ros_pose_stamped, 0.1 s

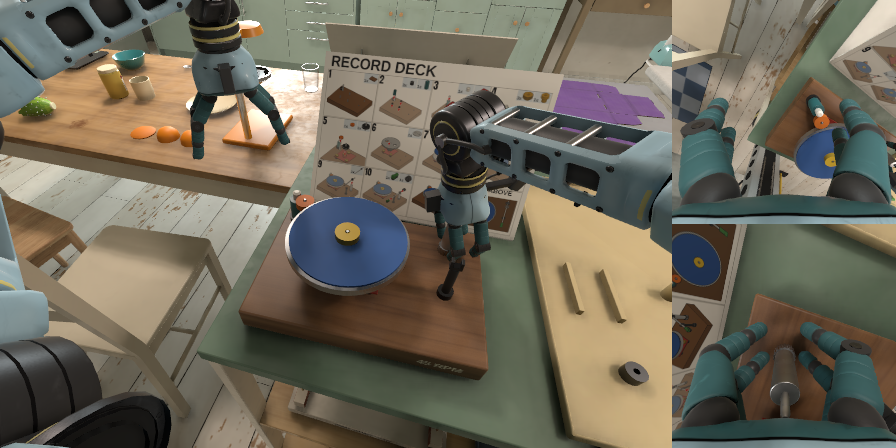R 548 20 68, 11 -18 -98, -85 -53 1, 33, tips 19 -25 131, 19 25 131, -19 25 131, -19 -25 131. L 469 381 211, 0 0 -100, 71 -71 0, 112, tips 19 66 131, 19 -66 131, -19 -66 131, -19 66 131. Base. Camera 126 39 490, 62 31 -72, 45 -89 0
right_pose: {position: {x: 0.5482, y: 0.0204, z: 0.0683}, orientation: {x: 0.870, y: -0.481, z: 0.091, w: 0.053}}
right_gripper: {position: 0.0335}
right_thumb: {thumb_x: 0.0187, thumb_y: -0.0248, thumb_z: 0.1314}
right_index: {index_x: 0.0186, index_y: 0.0248, index_z: 0.1313}
right_middle: {middle_x: -0.0186, middle_y: 0.0250, middle_z: 0.1312}
right_ring: {ring_x: -0.0186, ring_y: -0.0251, ring_z: 0.1309}
left_pose: {position: {x: 0.4689, y: 0.3809, z: 0.2108}, orientation: {x: -0.924, y: -0.381, z: 0.001, w: 0.001}}
left_gripper: {position: 0.1117}
left_thumb: {thumb_x: 0.0186, thumb_y: 0.0659, thumb_z: 0.1308}
left_index: {index_x: 0.0186, index_y: -0.0662, index_z: 0.1310}
left_middle: {middle_x: -0.0186, middle_y: -0.0657, middle_z: 0.1311}
left_ring: {ring_x: -0.0186, ring_y: 0.0659, ring_z: 0.1310}
base: {forward: 0.0000, left: 0.0000, turn_left: 0.000}

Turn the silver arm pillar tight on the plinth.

right_pose: {position: {x: 0.5546, y: 0.0275, z: 0.0685}, orientation: {x: 0.970, y: -0.218, z: 0.101, w: 0.023}}
right_gripper: {position: 0.0337}
right_thumb: {thumb_x: 0.0187, thumb_y: -0.0250, thumb_z: 0.1316}
right_index: {index_x: 0.0186, index_y: 0.0251, index_z: 0.1313}
right_middle: {middle_x: -0.0186, middle_y: 0.0259, middle_z: 0.1314}
right_ring: {ring_x: -0.0186, ring_y: -0.0259, ring_z: 0.1311}
left_pose: {position: {x: 0.4691, y: 0.3806, z: 0.2108}, orientation: {x: -0.924, y: -0.381, z: 0.001, w: 0.002}}
left_index: {index_x: 0.0186, index_y: -0.0665, index_z: 0.1310}
left_middle: {middle_x: -0.0186, middle_y: -0.0653, middle_z: 0.1311}
base: {forward: 0.0000, left: -0.0001, turn_left: 0.000}
